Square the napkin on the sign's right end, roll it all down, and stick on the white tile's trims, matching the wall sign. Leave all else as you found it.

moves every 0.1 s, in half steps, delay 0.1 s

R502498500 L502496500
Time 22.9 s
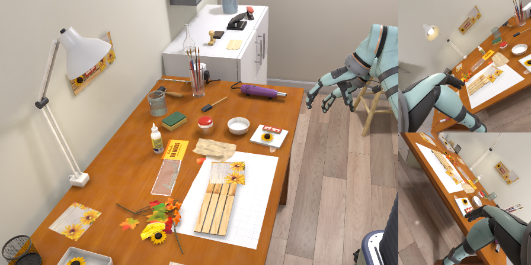C538 R620706538500600500400500507080t513490603i518589604m503590605e711690540 L582643459500600500600500493081t513510603i518411604m503411605e626638397

R500496496
R490492481496496502500e486500503
R473484454492490503500e469498511
R459476426488484503500e447494517
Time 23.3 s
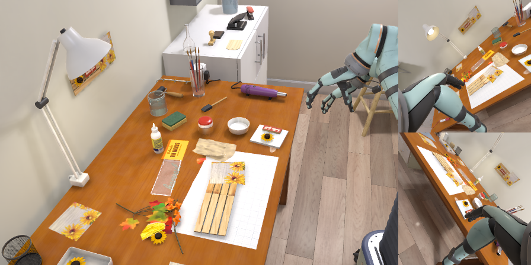C538 R617704533499600497400499504080t513490603i518589604m503590605e707690541 L582643459500600500600500493081t513510603i518411604m503411605e626637397

R448470401484478504500e428490521 L502498498
R448466378482472500500e412482527
R455462364483470496500e396470528
R467464363489468491500e384456529
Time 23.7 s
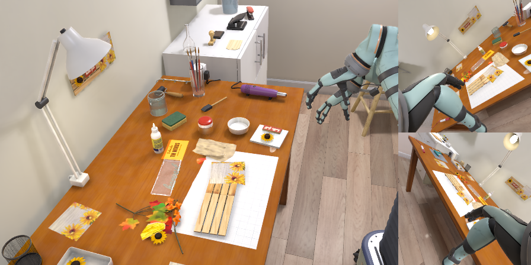C538 R606698507502599486401500485080t513490603i518589604m503590605e689686545 L582643459500600500600500493081t513510603i518411604m503411605e626637397

R479472371497470486500e376442530
R490482393504476482500e372424531
R493494426516486476500e372406529
R491502465524498476500e380388524
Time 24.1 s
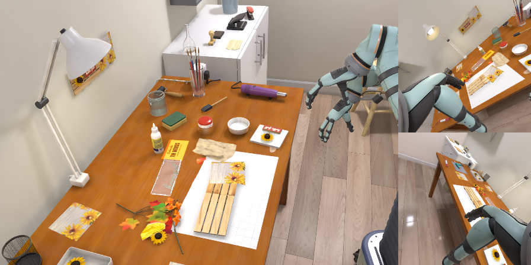C538 R603695484517598493406514469080t513490603i518589604m503590605e661670551 L582644459500600500600500493081t513510603i518411604m503411605e626637397

R482498496528514481500e391374521
R476488518525532490500e405362517
R473480537520548496500e423356514
R468472559517558504500e443356512
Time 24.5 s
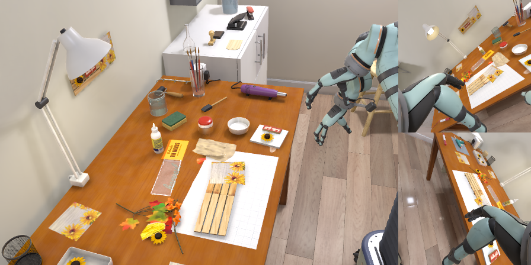C538 R598694487527596506404527494080t513490603i518589604m503590605e640641555 L581644459500600500600500493081t513510603i518411604m503411605e626638397

R460464580515566511500e460358506
R453456593512570515500e476366502
R452446601510568521500e493378507
R456440601508566523500e500394502
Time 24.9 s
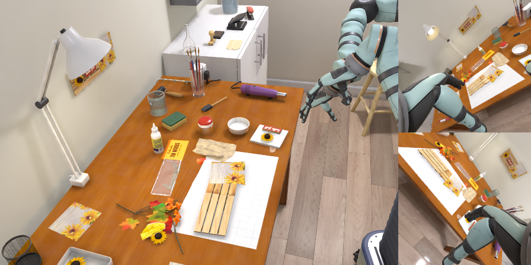C538 R588685507517598503412514544080t513490603i518589604m503590605e635612557 L582644459500600500600500493081t513510603i518411604m503411605e626638397

R463440592504558524500e506414501
R472444579502548522500e510428503
R480454560502538518500e512446497
R490468539501524512500e506468497
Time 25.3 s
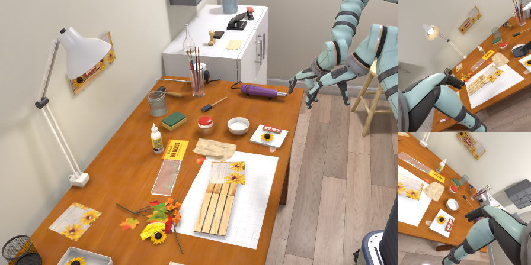C538 R580674524502600501433501575080t513490603i518589604m503590605e637595558 L582644459500600500600500493081t513510603i518411604m503411605e626638397

R496482518501512506500
R501494506
hold
hold
hold
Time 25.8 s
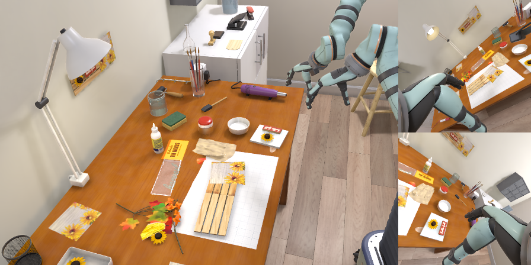C538 R579672527499600501438499578080t513490603i518589604m503590605e638593558 L582644459500600500600500493081t513510603i518411604m503411605e626638397

hold
R504496498
R506494497
hold
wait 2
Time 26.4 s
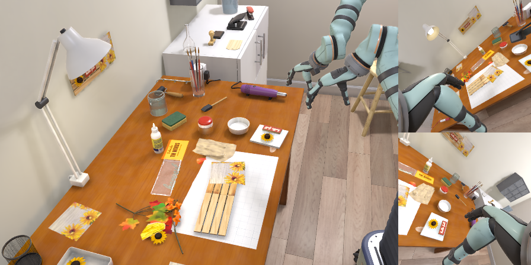C538 R579671527499600501437499578080t513490603i518589604m503590605e638593558 L582643459500600500600500493081t513510603i518411604m503411605e626638397

B501497504
B503490511
B506481520
R501500506500500500500 B508473529
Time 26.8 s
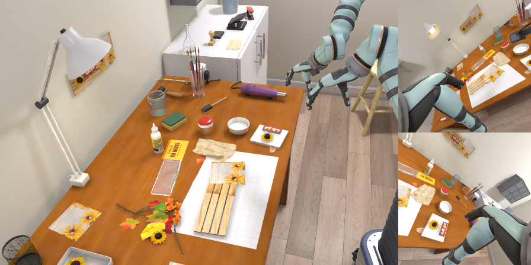C538 R577671525499600501435498576080t513490603i518589604m503590605e634593560 L581643457500600500600500496081t513510603i518411604m503411605e628638398

B511465538
B514458545
B516452552
B518447558
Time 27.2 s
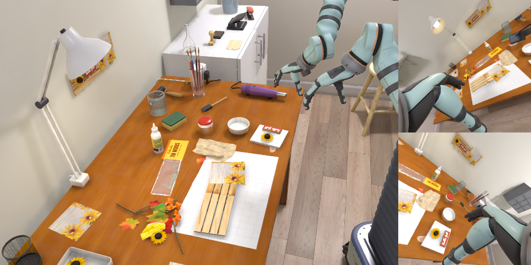C538 R565671526499600501425499567080t513490603i518589604m503590605e618593567 L579643460500600500600500509081t513510603i518411604m503411605e633638406

B520442564
B522439568
B523436570
B523435570
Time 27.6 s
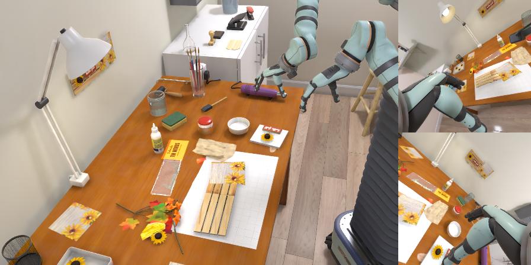C538 R548671522499600501413499550080t513490603i518589604m503590605e591593572 L575643459500600500596500529081t513510603i518411604m503411605e639638418

R500498502 B523435571
B523437570
B522438569
B521441565
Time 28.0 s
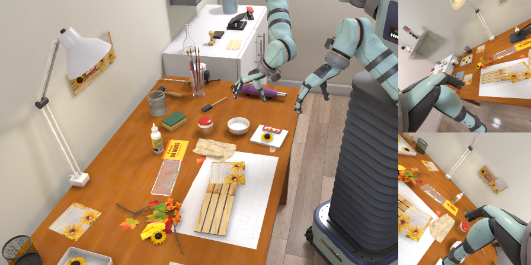C538 R531672514499600500405499530080t513490603i518589604m503590605e563593572 L570643459500600500587500549081t513510603i518411604m503411605e642638432

B519445560
B517450555
B515456549
B512463541
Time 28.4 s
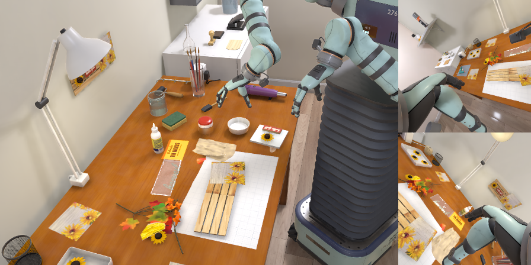C538 R519672506499600500401499514080t513490603i518589604m503590605e540593568 L567643458500600500577500563081t513510603i518411604m503411605e643638443

B509470532
B507478524
B504486515
hold
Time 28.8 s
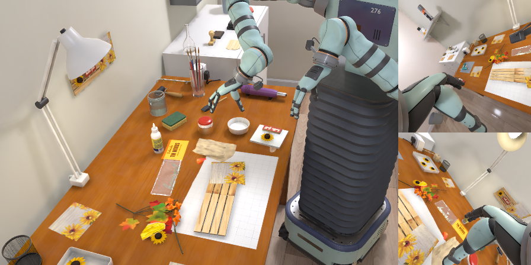C538 R514672501499600500400499506080t513490603i518589604m503590605e531592565 L566644457501600500572500569081t513510603i518411604m503411605e643638448

hold
hold
hold
hold
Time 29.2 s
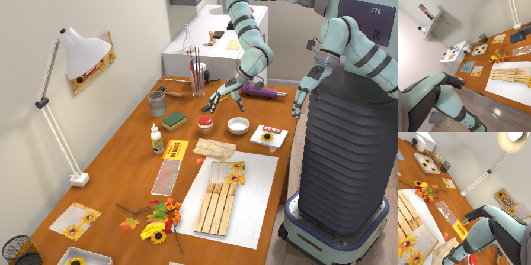C538 R515671500499600500400498506080t513490603i518589604m503590605e530592565 L567643457500600500572500569081t513510603i518411604m503411605e643638449

hold
R500502502 L500500504
R502508502e496518498 L502508502e507492485
R504520502e494532499 L504520500e510490475
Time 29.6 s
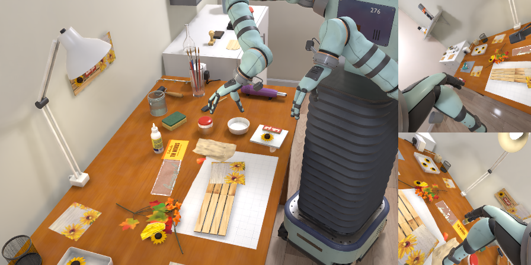C538 R514673501499600500400499506080t513490603i518589604m503590605e530594565 L566645457500600500572500569081t513510603i518411604m503411605e643637447

R502534500e490544499 L504532498e507502473
R500542500e490550497 L500542498e506510475
R500550500e489554495 L500550500e506516477
R500546502500500500500e489550495 L500546502502500500500e504518480
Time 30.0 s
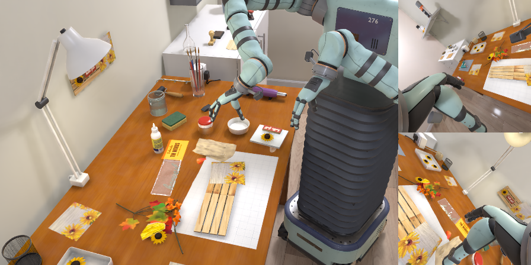C538 R514683500499600500400499506080t513490603i518589604m503590605e528604565 L566655457500600500572500569081t513510603i518411604m503411605e645639442

R502540502e489546495 L502540502e500520482
R504536502500500500500e489546495 L504536502e496522484
R502536502e487546495 L504534502e496522484
R502540502e487546495 L502538502e494524484
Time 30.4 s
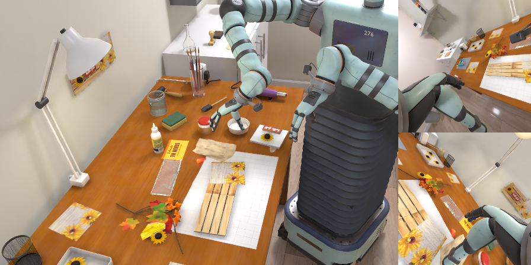C538 R514693501499600501400499506080t513490603i518589604m503590605e525614564 L566665457501600501572499569081t513510603i518411604m503411605e645643438

R502540502e487546493 L500540502e494524484
R500538502e487546495 L500540500e494524484
R500538500e487546493 L502538502e494522484
R502538502e487546493 L504536502e492522485
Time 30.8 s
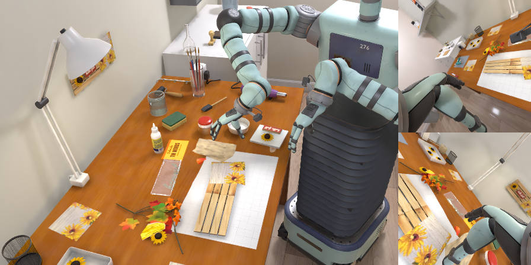C538 R514702500499600500400499506080t513490603i518589604m503590605e522624563 L566674457500600501572499569081t513510603i518411604m503411605e645648434

R502538502e485546493 L502538502e492524485
R502538502e485546493 L502538502e492522485
R502536502e485544493 L502536502e490520485
R502538502e485546493 L502536502e490520485
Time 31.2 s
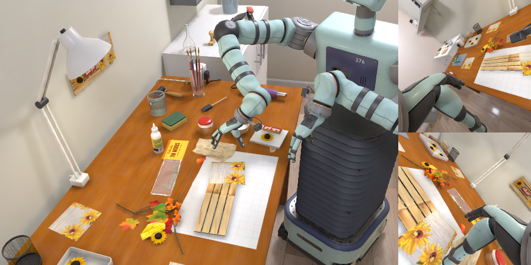C538 R514711501499600500400499506080t513490603i518589604m503590605e519633563 L566684457500600501572499569081t513510603i518411604m503411605e644653430

R502536502e485546493 L502534502e492516485
R502526502e485538495 L502526504e491508487
R502512502e490528497 L504514504498500500500e493500491
L504502504e498490496
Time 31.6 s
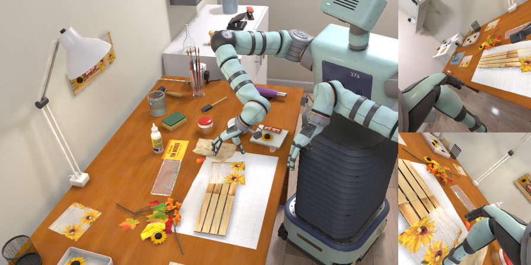C538 R514718501499600501400499506080t513490603i518589604m503590605e516641562 L566690457500600500572500569081t513510603i518411604m503411605e642654427

R502494502 L504494504e500488500
L504496504
R504500502500500500500 L502500502
hold
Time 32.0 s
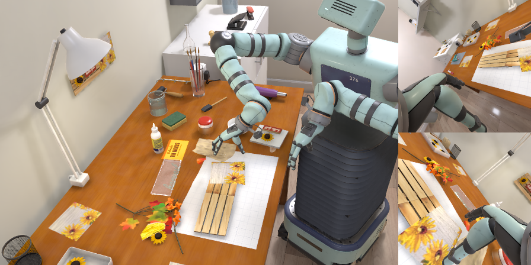C538 R515717501499600500400499506080t513490603i518589604m503590605e516640563 L567689457500600500572500569081t513510603i518411604m503411605e643652427

Rt500501500i500499500m500499500
R500508502t500506501i500494501m500493500
R502518502t500507501m500499500
R502532500t500503501i500496501m500498500
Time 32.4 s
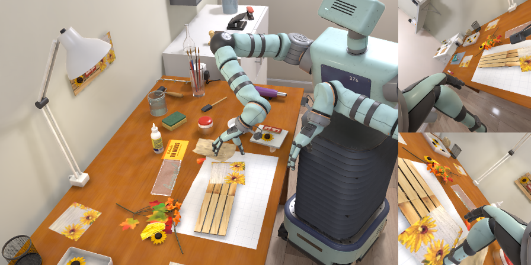C538 R515720501499600500400499506078t513494604i518584605m503586605e516642562 L567689457500600500572500569081t513510603i518411604m503411605e643652427

R502546498500502500500t500504500i500497500m500497500
R502546498t500504500i500496500m500495500
R502534498m500495500
R502518500t500501500i500499500m500499500
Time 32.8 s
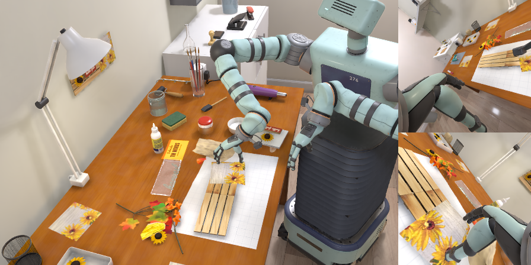C538 R514729500499600501400499507069t513499605i518580605m503582605e515648559 L566690457500600500572500569081t513510603i518411604m503411605e643652427

Rt500501500i500499500m500499500
Rm500498500
hold
Rm500498500
hold
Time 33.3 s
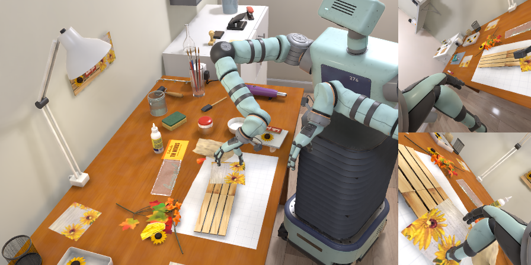C538 R515730500499600500400499507067t513500605i518579605m504579605e515648559 L566690457500600500572500569081t513510603i518411604m503411605e643652427

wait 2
R500504500
R498510500
R498512500
R500510500
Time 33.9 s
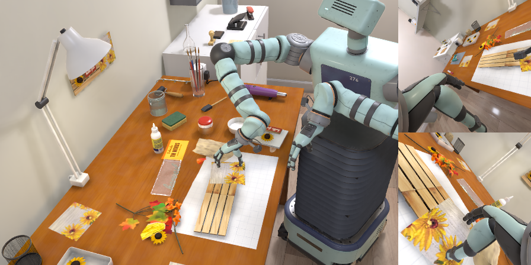C538 R514732500499600500400499506067t513500605i518579605m504579605e515650558 L566690457500600500572500569081t513510603i518411604m503411605e643652427

R502510500
R502508502
hold
hold
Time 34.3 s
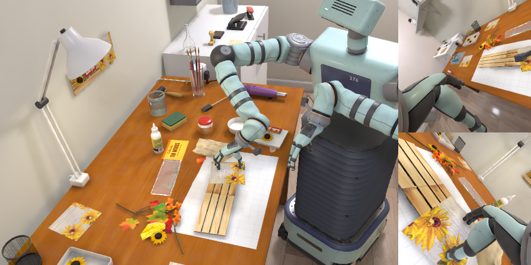C538 R514734500499600500400499507066t513500605i518579605m504579605e515651558 L567690457500600500572500569081t513510603i518411604m503411605e643652427

hold
hold
hold
R498498496500504500500
R491498491500508500500
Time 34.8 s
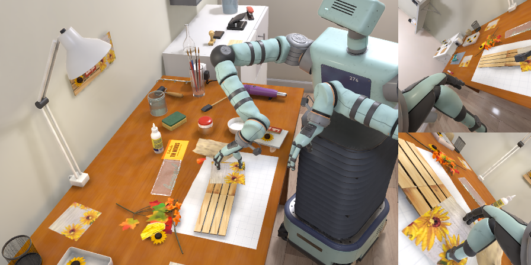C538 R514734500499600500400499507066t513500605i518579605m504579605e515651557 L567690457500600500572500569081t513510603i518411604m503411605e643652427

R489498487498508500500
R489498487498508500500
R487498487500508500500
R487498485500508500500
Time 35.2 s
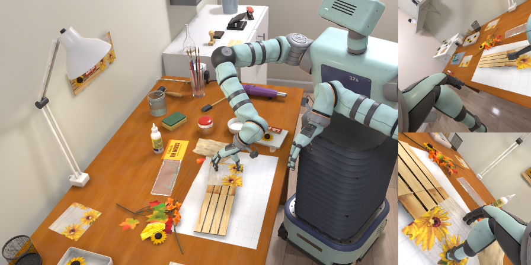C538 R511734497499600500401499513066t513500605i518579605m503579605e516652555 L567690457500600500572500569081t513510603i518411604m503411605e642652427

R487498485500510500500
R489498487500510500500
R489498489500508500500
R489498489498506502500
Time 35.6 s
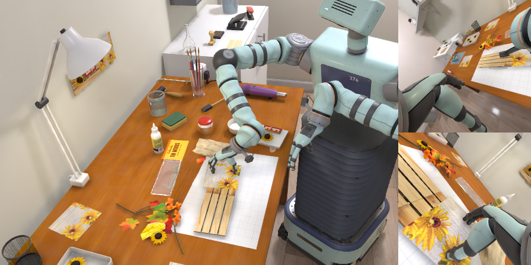C538 R508734493499600501402499520066t513500605i518579605m503579605e518653551 L567690457500600500572500569081t513510603i518411604m503411605e642652427

hold
R500498500500502500500
hold
Rt500499500
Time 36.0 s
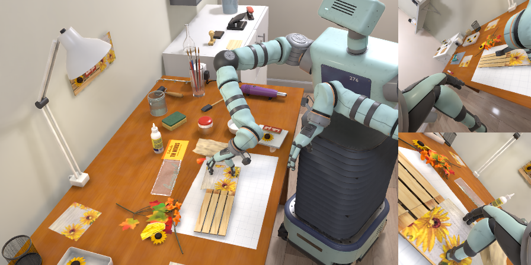C538 R507734492499600500403499523066t512500604i518579605m503579605e518653551 L567690457500600500572500569081t513510603i518411604m503411605e643652427

hold
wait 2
Rt501501500
hold
R502490502
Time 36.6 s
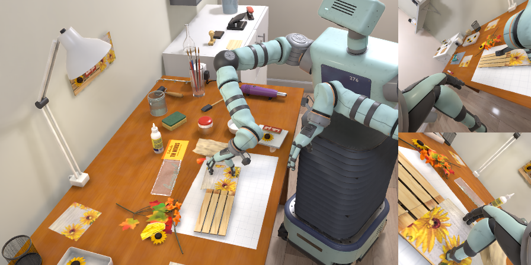C538 R507734492499600500403499523067t513499604i518579605m503579605e518653551 L567690457500600500572500569081t513510603i518411604m503411605e643652427

R500478502
R496464517502500500500
R486454542506502497500
R476454565510506497500t500506500i500495500m500494500
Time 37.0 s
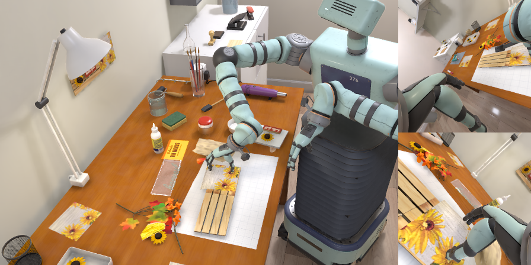C538 R505727496500600502403499523066t513500604i518579605m503579605e517648555 L567690457500600500572500569081t513510603i518411604m503411605e643652427

R470458583514508497500t500512500i500489500m500489500
R467460592516508494500t500512500i500488500m500488500
R465460594516508494500t499511500i500489500m500489500
R465462594516508496500t500501500i500500499m500499500
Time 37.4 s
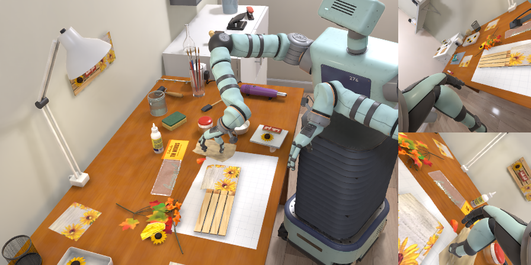C538 R498719515503599512404499529042t513512605i518566605m504567605e514641570 L566690457500600500572500569081t513510603i518411604m503411605e643652427

R465462596516508496500t500499500i500498500m500498500
R465462596516510494500t500503500i500497500m500497500
R463464596512512497500t500501500i500498500m500498500
R463468598508514499500t500501500i500499500m500498500
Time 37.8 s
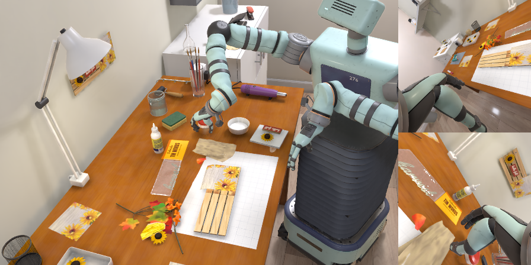C538 R490711536507597521407499536037t513514605i518564605m504564605e514637587 L566690457500600500572500569081t513510603i518411604m503411605e643652427

R465472598504518502500t500501500i500499500
R466476600500522504500
R466480600499526506500
R464482600495530509500t500501500m500499500
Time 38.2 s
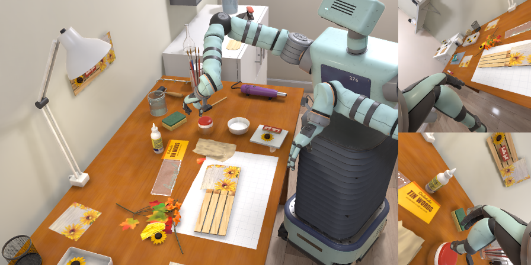C538 R481707558509598520414497550036t513514605i518563605m504563605e518637605 L566690457500600500572500569081t513510603i518411604m503411605e643652427

R464484600491532509500t500502500
R466486602489532509500i500499500
R466486602489532511500i500499500
R468486600491532511500i501500500
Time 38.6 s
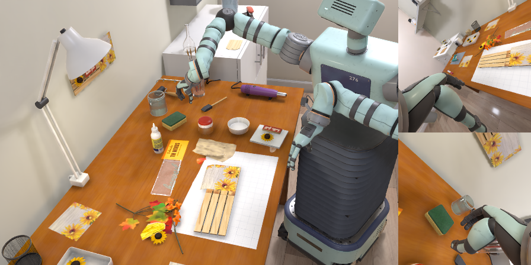C538 R472704580506599510429497570034t513516605i518562605m504562605e525640621 L566690457500600500572500569081t513510603i518411604m503411605e643652427

R469488595491532511500i500501500
R471490591491532511500
R472490583493534511500
R475494577495534511500
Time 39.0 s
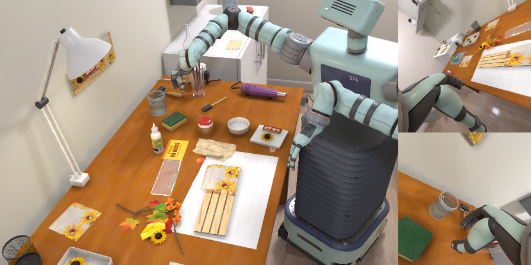C538 R465703600500600502449498586034t513516605i518563605m504562605e530642630 L566690457500600500572500569081t513510603i518411604m503411605e643652427

R479496570497534510500
R480498564497534510500
R482500560499534510500
R485500556499534510500
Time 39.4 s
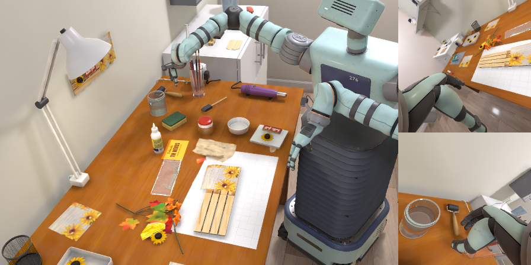C538 R459703614493600500473498596034t513516605i518563605m504562605e531642631 L566690457500600500572500569081t513510603i518411604m503411605e643652427

R485500554499534510500
R485504552499534510500
R487510550499536510500
R487518548501536508500
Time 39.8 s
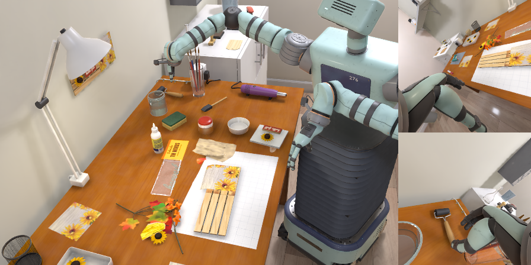C538 R455705626486599501500499600034t513516605i518563605m504562605e529643629 L566690457500600500572500569081t513510603i518411604m503411605e643652427

R488526545501534508500
R488534543501534508500e470506461
R490544541501534508500
R492552537501534508500
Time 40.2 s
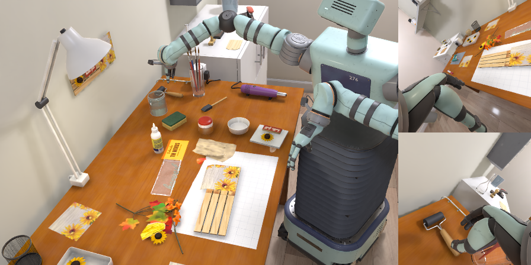C538 R452714636482598506526499597034t513516605i518563605m504562605e523644622 L566690457500600500572500569081t513510603i518411604m503411605e643652427

R495564533501532506500
R496558522500526504500
R499542514502516502500
R503520506502508502500
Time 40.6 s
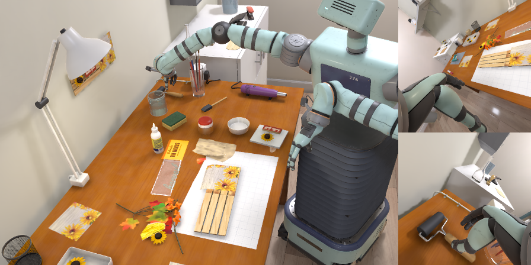C538 R450727641481598510544500590034t513516605i518563605m504562605e517653613 L566690457500600500572500569081t513510603i518411604m503411605e643652427

R504504502
hold
hold
hold
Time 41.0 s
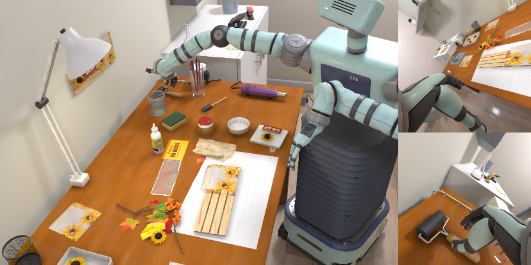C538 R450728642480597511545500589034t513516605i518563605m504562605e516654612 L566690457500600500572500569081t513510603i518411604m503411605e643652427

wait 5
R504494498
hold
R504494500
hold
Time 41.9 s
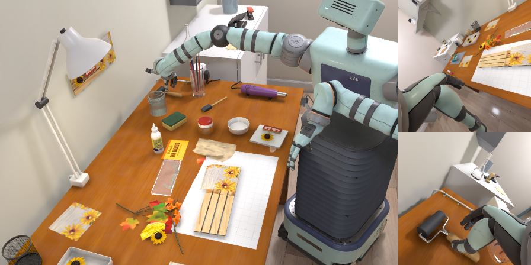C538 R450727641480597511545500589034t513516605i518563605m504562605e517654612 L566690457500600500572500569081t513510603i518411604m503411605e643652427

hold
R504504498
R505512493
R505522493
R503526494
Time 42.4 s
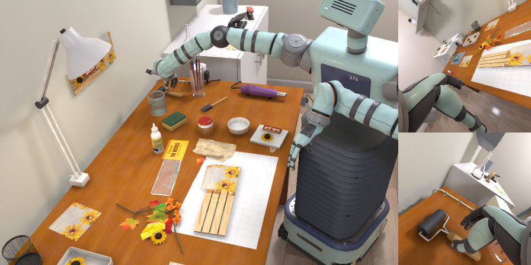C538 R450730641480597511545500589034t513516605i518563605m504562605e516656611 L566690457500600500572500569081t513510603i518411604m503411605e643652427

R504522496
R504516500
R504506500
R504498500
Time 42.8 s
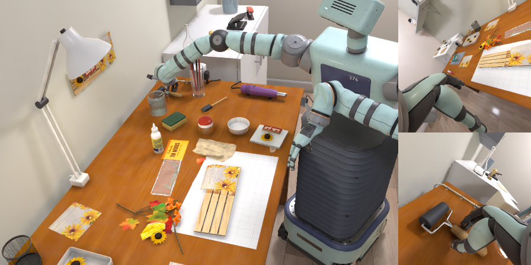C538 R450735640480597511545499589034t513516605i518563605m504562605e515659610 L566690457500600500572500569081t513510603i518411604m503411605e643652427

hold
Rt500503500i500498500m500497500
Rt500505500i500495500m500495500
Rt500505500m500495500
Rt500505500i500495500m500495500
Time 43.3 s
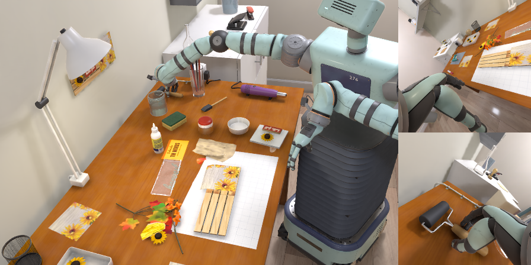C538 R450735640480597511545500589028t513519605i518560605m504559605e515659610 L566690457500600500572500569081t513510603i518411604m503411605e643652427

Rt500505500i500495500m500495500
Rt500505500i500495500m500495500
Rt500504500i500495500m500495500
Rt499505500i500495500m500494500
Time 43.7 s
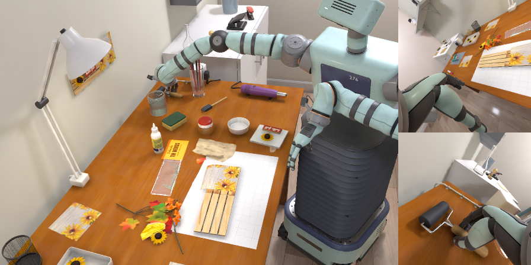C538 R450735640480597511545500589017t513524605i518554605m504554606e515659610 L566690457500600500572500569081t513510603i518411604m503411605e643652427

Rt499500500i500495500m500500499
Rt500505498i500498499m500498498
Rt501513496i500494498m500496498
Rt502520493i500490496m500493498
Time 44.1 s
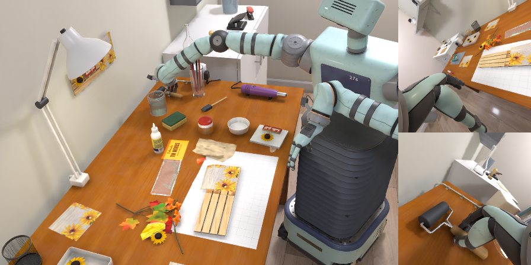C538 R450735640480597511545500589015t513525605i518552605m504552605e515659610 L566690457500600500572500569081t513510603i518411604m503411605e643652427

R504494500t502521492i499488495m500492497
R504486500
R504478500
R504470500i500488496
